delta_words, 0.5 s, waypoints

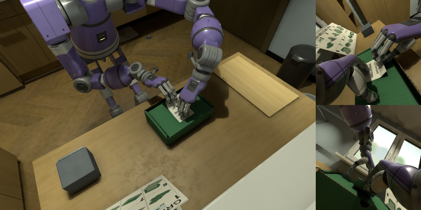R 9 618 501, 54 56 -63, 37 -83 -42, 2, tips 16 39 125, 22 56 126, 4 56 125, -12 50 121. L 72 628 472, 8 99 7, 69 -10 71, 68, tips 15 -6 124, 22 -89 125, 4 -87 125, -12 -88 122. Base. Camera 722, -7 79 60, 100 9 0

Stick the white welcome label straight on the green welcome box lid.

R down 1 tipaway 2 tipleft 1 open 17t498489499i500505500m500506500r500512501 L left 1 down 7 away 4 tipaway 1 cw 1 open 1t500500500i502500500m501496501r500499500 B500500500
